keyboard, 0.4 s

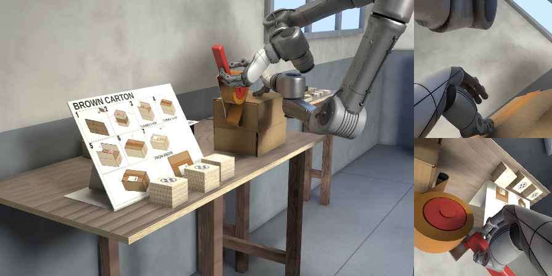R 61 186 1659, -85 0 52, -30 82 -49, 18, tips 16 33 134, 25 70 136, 7 64 135, -12 59 130. L 169 263 1877, -44 58 68, 32 81 -49, 39, tips 14 -24 134, 25 -79 135, 6 -78 135, -11 -80 131. Base. Camera 485, 0 24 97, 100 0 0

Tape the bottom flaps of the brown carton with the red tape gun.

R> a3 r5 s2 k1 j1 x16 L> d2 r9 s3 z21
